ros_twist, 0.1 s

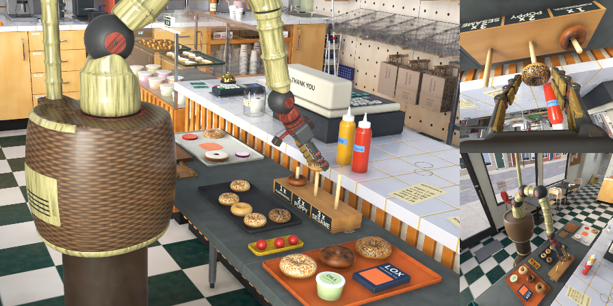R 691 -213 1015, 59 -13 -79, 35 93 11, 66. Base. Camera -839 -1325 1674, 67 67 -33, 71 -70 4

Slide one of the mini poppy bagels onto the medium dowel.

twist: {linear: {x: 0.005, y: -0.004, z: -0.160}, angular: {x: 0.00, y: 0.00, z: 0.00}}
gripper: {position: 0.065}
cmd_vel: {linear: {x: 0.000, y: 0.000}, angular: {z: 0.00}}
